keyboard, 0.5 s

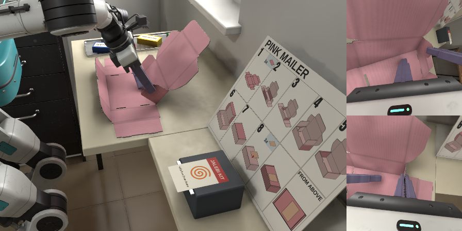R -65 540 884, 44 89 12, 27 0 -96, 3. L -103 589 985, 34 68 -64, 5 -70 -72, 0. Base. Camera 607, 1 59 81, 100 -1 0

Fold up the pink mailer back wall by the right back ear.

R> a23 f29 s6 i3 l8 z2
